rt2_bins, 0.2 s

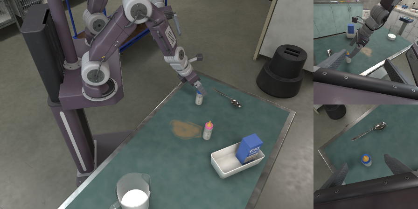R 507 -136 126, 51 15 -85, 29 -96 0, 104. L 391 57 296, 11 -88 -46, -99 -7 -10, 110. Camera 169 -984 929, 11 68 -72, 99 -16 0

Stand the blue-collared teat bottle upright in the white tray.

0 138 131 111 128 128 128 14 128 128 128 128 128 128 0
